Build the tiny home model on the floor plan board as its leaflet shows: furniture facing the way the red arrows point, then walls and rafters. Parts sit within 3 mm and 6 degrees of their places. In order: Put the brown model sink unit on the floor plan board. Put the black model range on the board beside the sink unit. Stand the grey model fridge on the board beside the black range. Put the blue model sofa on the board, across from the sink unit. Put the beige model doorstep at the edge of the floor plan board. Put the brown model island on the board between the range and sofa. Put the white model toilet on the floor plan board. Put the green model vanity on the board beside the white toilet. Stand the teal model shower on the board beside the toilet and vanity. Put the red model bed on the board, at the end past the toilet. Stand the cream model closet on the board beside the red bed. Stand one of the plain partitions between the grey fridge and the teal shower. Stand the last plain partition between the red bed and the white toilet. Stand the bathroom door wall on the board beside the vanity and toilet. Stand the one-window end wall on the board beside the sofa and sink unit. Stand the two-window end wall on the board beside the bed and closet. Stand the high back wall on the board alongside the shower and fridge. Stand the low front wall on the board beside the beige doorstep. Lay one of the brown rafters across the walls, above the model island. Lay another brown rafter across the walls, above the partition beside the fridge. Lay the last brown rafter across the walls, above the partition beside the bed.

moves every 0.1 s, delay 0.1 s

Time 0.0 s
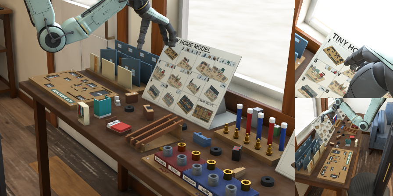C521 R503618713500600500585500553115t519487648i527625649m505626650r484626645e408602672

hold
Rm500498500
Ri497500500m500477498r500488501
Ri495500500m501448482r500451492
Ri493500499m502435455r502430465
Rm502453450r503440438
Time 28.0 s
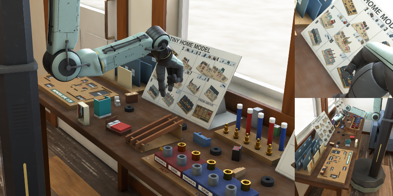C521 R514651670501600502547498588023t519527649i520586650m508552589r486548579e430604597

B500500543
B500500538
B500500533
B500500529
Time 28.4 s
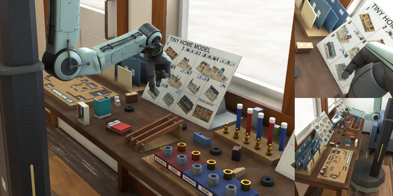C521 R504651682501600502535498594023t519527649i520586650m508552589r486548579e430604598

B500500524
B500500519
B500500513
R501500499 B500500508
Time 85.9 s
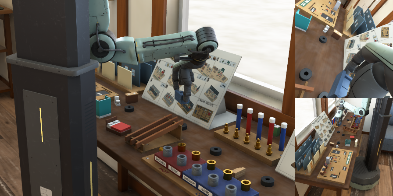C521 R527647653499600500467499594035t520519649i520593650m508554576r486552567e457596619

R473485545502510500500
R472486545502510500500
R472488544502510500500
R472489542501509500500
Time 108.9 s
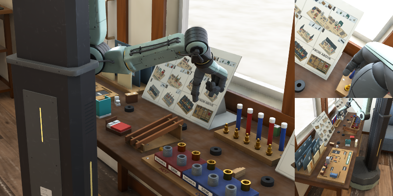C521 R546642626486598516577501564037t519518649i520595650m508553590r487548580e454606618

R519513451
R519512451500499501500
R519513451500499501500
R519513450
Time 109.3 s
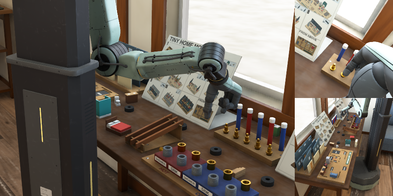C521 R555648604484597517576501565037t519518649i520595650m508553590r487548580e468604610

R518513450499500501500
R517514452500500501500
R517517456
R515519461499500501500
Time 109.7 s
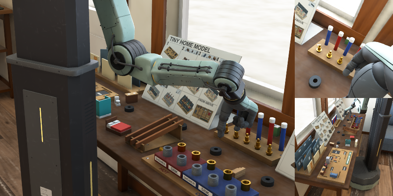C521 R562654582482597518576502565037t519518649i520595650m508553590r487548580e482599597

R511523470
R509526477499500500500
R506525484
R503520492
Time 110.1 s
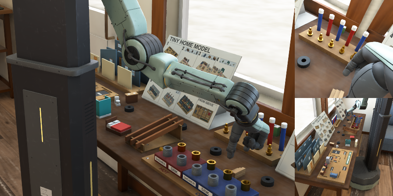C521 R568664567481596519576503565037t519518649i520595650m508553590r487548580e493591585

R501514498
R500506500
hold
hold
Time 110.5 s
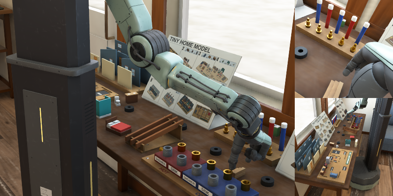C521 R568671565481596518576503565037t519518649i520595650m508553590r487548580e496588582

hold
hold
hold
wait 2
R499507500
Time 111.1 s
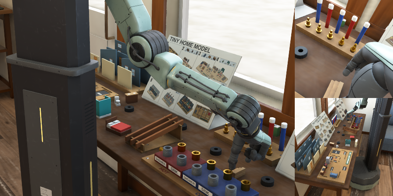C521 R568671565481597517576503565037t519518649i520595650m508553590r487548580e496588583

R499513500500501500500
R499515499
R499513499
R500508500
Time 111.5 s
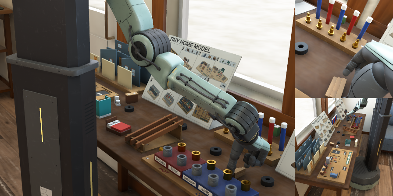C521 R568676565481597518576503564037t519518649i520595650m508553590r487548580e497587581

hold
hold
Rt500501500i500498500
Rt500505500i500495500
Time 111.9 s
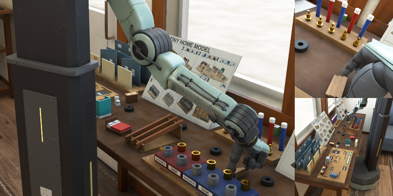C521 R568677565481597518576503564037t519518649i520595650m508553590r487548580e498586580

hold
Ri500495500
Rt500504500i500495500
Ri500495500
Rt500501500i500498500r500500499
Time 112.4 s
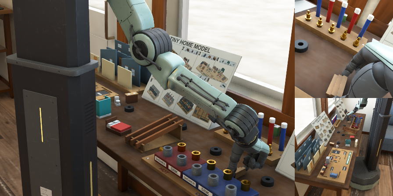C521 R568678565481597518576503564029t519523649i520589650m508553590r487548580e498586580

Rt501505499i501494499m500500497r500500497
Rt501509498i501491498m500499496r500500496
Ri501491498
R500499500t501511498i501490498m500500496r500500496
R500493500m500500496
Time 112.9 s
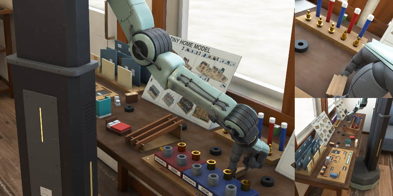C521 R568678565481597518576503564028t519523648i520588650m508552586r487548577e498586580

R500487500m500500496r500500497
R500484500t501510499m500500496r500501497
R500485500
R500491500m500500496r500501497
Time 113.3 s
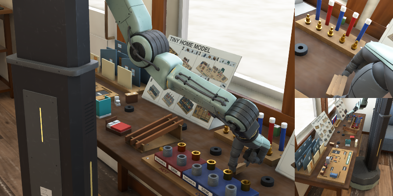C521 R568673565482597517576503564027t520523648i520588650m508552581r487549573e496588582

hold
R500500500m500501497r500501497
R500500500501500500500
hold
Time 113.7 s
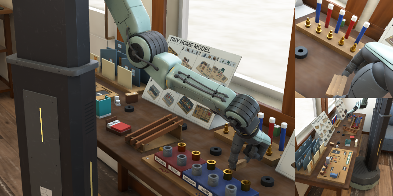C521 R568671565481597518576503564028t520523648i520588650m508552577r487550570e495589583

Rm500501499r500501499
R499499501
R498495505
R495490512500498500500
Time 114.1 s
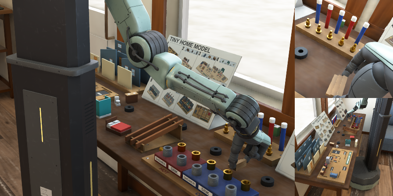C521 R568670565481597518576502565028t520523648i520588650m508554576r486551568e495589583

R490488525500496500500
R485489537500494500500
R482492545500493501500
R481494549500492501500
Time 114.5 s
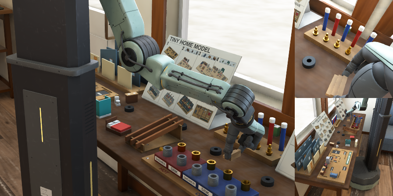C521 R564665575481597517573503569028t520523648i520588650m508554576r486551568e488595591

R480495551501491500500
R480495551501492500500
R479495551501492501500
R479495551501492501500
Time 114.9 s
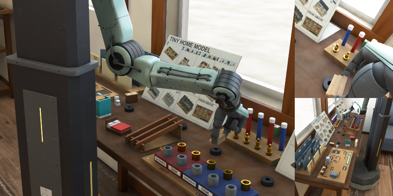C521 R556663597479597514564503577028t520523648i520588650m508554576r486551568e477602604

R480496550501492501500
R480496550501492501500
R480495550502492500500
R480495550502492500500
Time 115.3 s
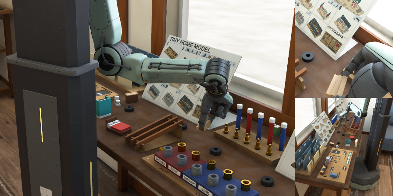C521 R547661619476597510554504584028t520523648i520588650m508554576r486551568e467604613

R479495550501492500500
R478496550501492500500
R476496549501492501500
R475496548502492501500
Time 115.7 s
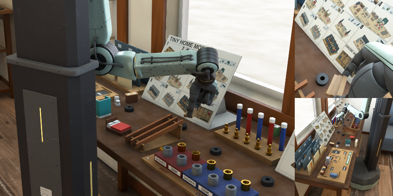C521 R539659639475597508544504590028t520523648i520588650m508554576r486551568e458606618

R474497547502491500500
R472498546501491500500
R471498545501492500500
R469498544502492500500
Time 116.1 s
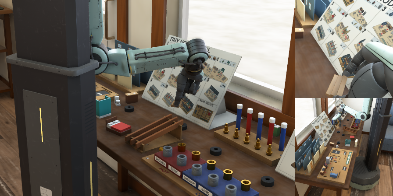C521 R526657662474597504530504595028t520523648i520588650m508554576r486551568e451606618

R468498543502492500500
R466499542501492501500
R464500541501491501500
R463500540502491500500
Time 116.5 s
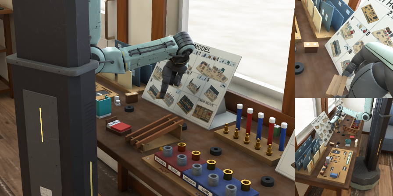C521 R511656681474596500517504598028t520523648i520588650m508554576r486551568e447606617

R462500539502492500500
R461501537502492501500
R459501535501492501500
R458501534501492501500
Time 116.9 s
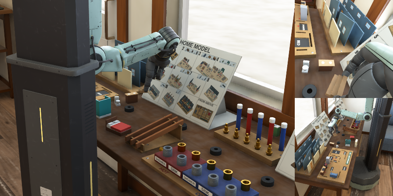C521 R494656699474596497503504600028t520523648i520588650m508554576r486551568e447606615

R457502533502491501500
R456503531502492501500
R455503530501492501500
R453504528501492501500
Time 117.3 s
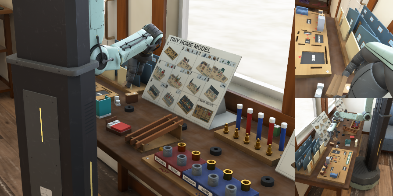C521 R475657713474596494490504599028t520523648i520588650m508554576r486551568e450606616

R453504526501492501500
R453504526501492501500
R451505525501492501500
R451505524501492501500
